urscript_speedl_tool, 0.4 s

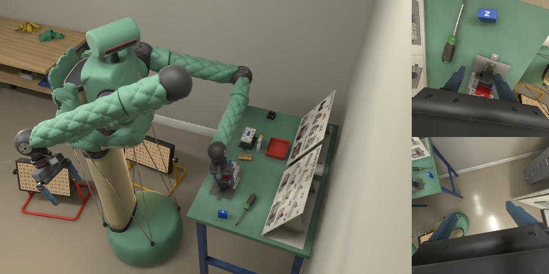R -508 1013 806, 37 90 -22, -39 -6 -92, 110. L 57 1421 1161, 18 98 -5, -93 18 31, 66. Base. Camera 1534, -2 69 72, 100 3 0

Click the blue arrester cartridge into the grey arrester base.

speedl(in_tool([0.000, 0.001, 0.000, 0.00, 0.00, 0.00]), a=5) # right
rq_move(0) # right
speedl(in_tool([0.154, -0.029, 0.032, -0.14, 0.61, -0.20]), a=5) # left
rq_move(103) # left
set_base([0.000, 0.000, 0.000])
